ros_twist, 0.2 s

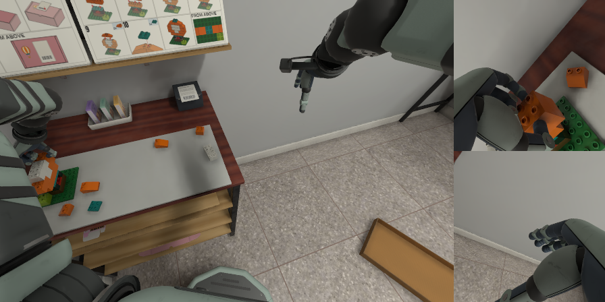R 549 -117 1104, 0 0 -100, 100 0 0, 81, tips 13 -10 103, 18 89 104, 3 90 105, -11 90 102. L 390 630 904, 1 0 -100, 45 -89 1, 17, tips 15 -19 91, 15 -58 91, 5 -38 52, -8 -36 46. Base. Camera 127 10 1399, 60 8 -79, 14 -99 0

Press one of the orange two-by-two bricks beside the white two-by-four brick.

right_twist: {linear: {x: 0.000, y: 0.000, z: 0.000}, angular: {x: 0.00, y: 0.00, z: 0.00}}
right_gripper: {position: 0.081}
right_thumb: {thumb_x: 0.000, thumb_y: 0.000, thumb_z: 0.000}
right_index: {index_x: 0.000, index_y: 0.000, index_z: 0.000}
right_middle: {middle_x: 0.000, middle_y: 0.000, middle_z: 0.000}
right_ring: {ring_x: 0.000, ring_y: 0.000, ring_z: 0.000}
left_twist: {linear: {x: 0.001, y: 0.003, z: 0.014}, angular: {x: 0.00, y: 0.00, z: 0.00}}
left_gripper: {position: 0.002}
left_thumb: {thumb_x: 0.001, thumb_y: 0.031, thumb_z: 0.009}
left_index: {index_x: -0.005, index_y: -0.027, index_z: 0.016}
left_middle: {middle_x: 0.000, middle_y: 0.000, middle_z: 0.000}
left_ring: {ring_x: 0.000, ring_y: 0.000, ring_z: 0.000}
cmd_vel: {linear: {x: 0.000, y: 0.000}, angular: {z: 0.00}}
